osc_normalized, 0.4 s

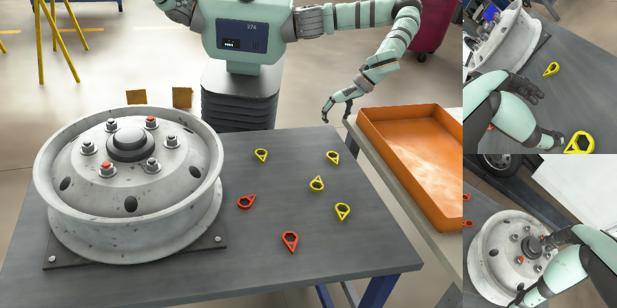R 455 -105 469, 0 0 -100, 100 0 0, 81, tips 13 -10 103, 18 89 104, 3 90 105. L 429 342 146, -1 0 -100, -40 92 0, 54, tips 13 -6 104, 18 -73 106, 4 -73 105. Base. Camera 1448 167 783, -77 -11 -63, -17 98 4

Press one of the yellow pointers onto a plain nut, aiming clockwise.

[0.000, 0.000, 0.000, 0.000, 0.000, 0.000, -1.00, 0.000, 0.000, 0.000, 0.000, 0.000, 0.000, 0.000, 0.000, 0.000, 0.070, 0.078, -0.487, -0.008, -0.001, -0.458, -0.34, 0.000, 0.000, 0.000, 0.000, 0.000, 0.000, 0.000, 0.000, 0.000, 0.000, 0.000, 0.000]
